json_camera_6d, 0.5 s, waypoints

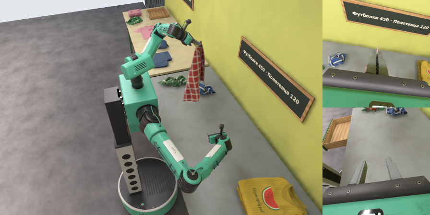R 346 175 1577, -17 -20 97, 97 -19 13, 45. L 249 -423 1536, 84 25 49, 23 65 -73, 3. Base. Camera 2297, -6 -73 -68
{"right": {"position": [0.346, 0.175, 1.577], "rotation": [-0.157, -0.961, -0.226, 0.974, -0.189, 0.128], "gripper": 0.045}, "left": {"position": [0.249, -0.423, 1.536], "rotation": [0.498, -0.720, -0.484, 0.230, 0.648, -0.726], "gripper": 0.003}, "base": [0.000, 0.000, 0.000]}

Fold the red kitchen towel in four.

{"right": {"position": [0.345, 0.175, 1.577], "rotation": [-0.157, -0.961, -0.226, 0.974, -0.189, 0.128], "gripper": 0.045}, "left": {"position": [0.249, -0.418, 1.541], "rotation": [0.569, -0.665, -0.484, 0.148, 0.662, -0.735], "gripper": 0.001}, "base": [0.000, 0.000, 0.000]}
